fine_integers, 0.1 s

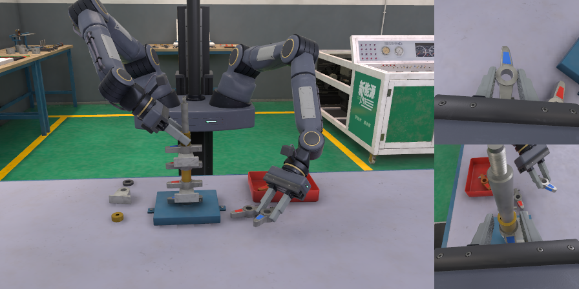R 568 -28 221, -2 77 -64, 100 3 0, 42. L 703 179 60, 49 -59 -64, -77 -64 0, 33. Base. Camera 1557 -2 548, -94 6 -33, 6 100 0
56835,-2800,22105,-16773,-17205,-7832,4154,70336,17896,5993,23190,-10896,10821,3342,0,0,0

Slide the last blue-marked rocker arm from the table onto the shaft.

56900,-2975,22233,-16772,-17213,-7848,5009,68994,16757,11205,22632,-11610,10551,0,3,-3,1
